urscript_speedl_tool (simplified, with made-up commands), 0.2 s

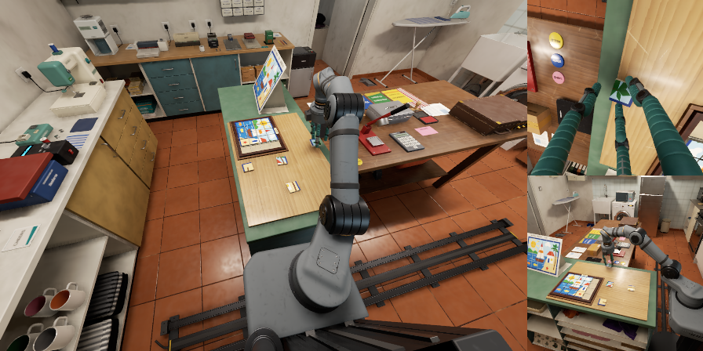R 280 595 689, 17 98 3, -37 9 -92, 57. Base. Head -10 52. Camera 646, 0 79 61, 100 0 0

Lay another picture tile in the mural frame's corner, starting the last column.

speedl(in_tool([-0.036, 0.028, -0.044, -0.06, -0.10, 0.83]), a=5)
rq_move(153)
set_base([0.000, 0.000, 0.00])
set_head([0.00, 0.00])
